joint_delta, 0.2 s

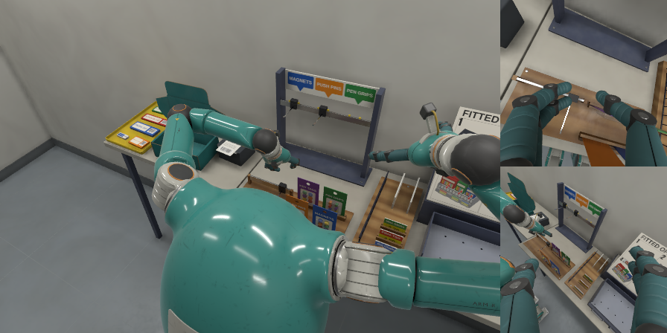R joints 51 94 46 132 -59 93 -65, 270 -240 507, 72 44 -54, 64 -73 24, 126, tips 0 -75 146, 12 74 147, -12 74 147. L joints 85 60 -66 136 -125 93 21, 442 132 155, 53 0 -84, 26 -95 16, 34, tips 0 26 145, 12 -25 147, -12 -24 146. Torso joints 462. Base. Camera -371 -276 983, 61 42 -67, 51 -86 -7

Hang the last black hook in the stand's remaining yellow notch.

L443496460520406482519501t500500500i500500500m500500500
